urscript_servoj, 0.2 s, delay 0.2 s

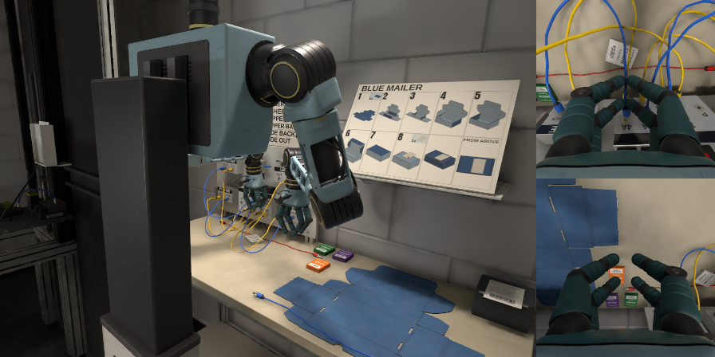R joints 19 10 -51 100 22 -104 -36, 368 -23 156, 0 1 -100, 0 100 1, 15, tips 19 -15 131, 19 16 131, -19 16 131, -19 -15 131. L joints 26 31 -31 83 36 -87 -71, 511 264 143, 10 0 -100, 6 100 1, 1, tips 19 9 131, 19 -8 130, -19 -8 131, -19 8 130. Torso joints 933. Base. Camera -422 -581 520, 75 63 -21, 65 -76 2
servoj([0.3377, 0.1694, -0.8829, 1.7387, 0.3792, -1.8079, -0.6364]) # right
rq_move(221) # right
set_thumb([0.019, -0.015, 0.131]) # right
set_index([0.019, 0.016, 0.131]) # right
set_middle([-0.019, 0.016, 0.131]) # right
set_ring([-0.019, -0.015, 0.131]) # right
servoj([0.4536, 0.5339, -0.5485, 1.4470, 0.6277, -1.5170, -1.2412]) # left
rq_move(254) # left
set_thumb([0.019, 0.009, 0.131]) # left
set_index([0.019, -0.008, 0.130]) # left
set_middle([-0.019, -0.008, 0.131]) # left
set_ring([-0.019, 0.008, 0.130]) # left
set_torso([0.933])
set_base([0.000, 0.000, 0.0000])

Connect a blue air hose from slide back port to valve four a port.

servoj([0.3383, 0.1690, -0.8825, 1.7372, 0.3798, -1.8075, -0.6370]) # right
set_index([0.019, 0.015, 0.131]) # right
servoj([0.4730, 0.5182, -0.5552, 1.4080, 0.6227, -1.5030, -1.2533]) # left
rq_move(255) # left
set_thumb([0.019, 0.002, 0.128]) # left
set_index([0.019, 0.001, 0.126]) # left
set_middle([-0.019, 0.002, 0.127]) # left
set_ring([-0.019, -0.001, 0.126]) # left
set_base([0.000, 0.000, -0.0003])
